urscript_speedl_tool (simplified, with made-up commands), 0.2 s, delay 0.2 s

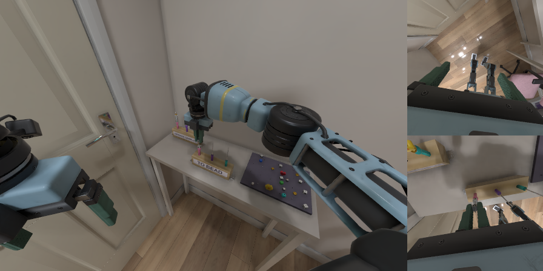R -21 377 482, 0 100 0, 88 0 -47, 11. L -210 238 84, 0 100 0, 97 0 26, 110. Base. Camera 1335, 0 60 80, 100 0 0

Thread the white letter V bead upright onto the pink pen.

right: speedl(in_tool([0.000, 0.000, 0.027, 0.00, 0.00, 0.00]), a=5)
right: rq_move(237)
left: speedl(in_tool([0.000, 0.000, 0.000, 0.00, 0.00, 0.00]), a=5)
left: rq_move(0)
set_base([0.000, 0.000, 0.00])
